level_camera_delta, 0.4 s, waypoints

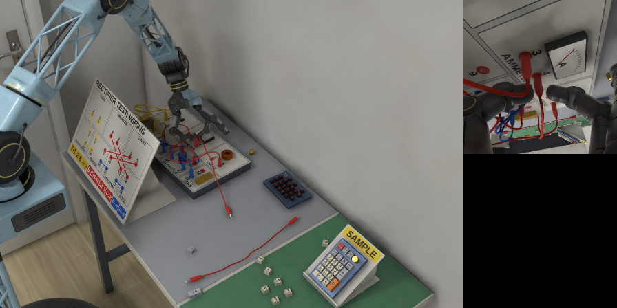R -113 1295 1578, 28 88 -39, 94 -16 32, 15, tips 0 -20 157, 30 102 173, 0 18 161, -30 102 173. Base. Camera 1358, 0 65 76, 100 -1 0

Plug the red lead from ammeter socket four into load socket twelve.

R496446504500500500505t500497500i500521485m500503499r500521485 B500500500
